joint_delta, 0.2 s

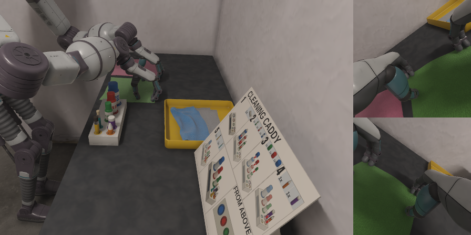R joints 69 40 -83 109 22 -72 77, 648 -71 21, 0 1 -100, 100 0 0, 47, tips 22 25 153, 30 92 154, 6 92 154. L joints 33 24 -31 109 9 -80 36, 660 126 20, 0 1 -100, -100 -1 0, 46, tips 21 -25 153, 30 -91 154, 6 -91 154. Torso joints 529. Base. Camera 716 -1167 611, 6 84 -54, 100 -4 6

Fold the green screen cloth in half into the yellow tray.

R499498499495500503499501t500499500i500501500m500500500 L500500500497500502499501t500500500i500499501m500500500 B500500500
